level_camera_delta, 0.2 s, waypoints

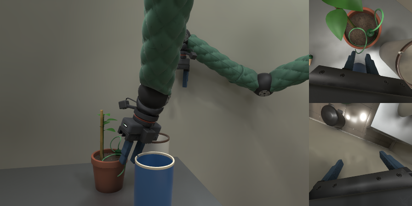R 108 113 1091, 0 100 0, -64 0 -77, 110. L -61 286 663, -31 95 7, 73 19 66, 30. Camera 1248, 1 18 98, 100 -5 0

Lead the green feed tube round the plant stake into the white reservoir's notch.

R500500500500500500500 L497508501
